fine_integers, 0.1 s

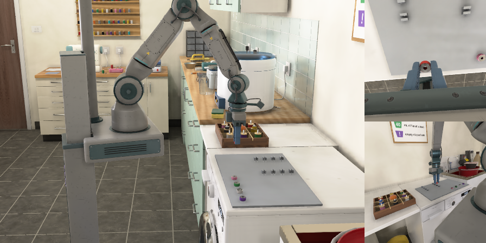R 452 -175 108, 0 0 -100, -25 -97 0, 19. Base. Camera -199 -1643 624, 27 93 -27, 96 -28 0
45221,-17456,10771,31133,-3891,-24,1934,0,0,0

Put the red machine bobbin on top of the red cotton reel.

48433,-12564,10662,31155,-3885,26,34,-1,1,1
